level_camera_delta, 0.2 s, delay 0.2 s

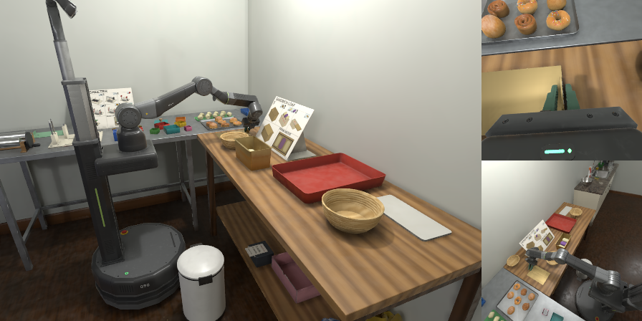R 37 588 1931, -24 76 61, 93 0 36, 15. Base. Camera 615, -1 39 92, 100 1 0

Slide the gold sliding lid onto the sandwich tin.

R501494499500500500485 B500500500
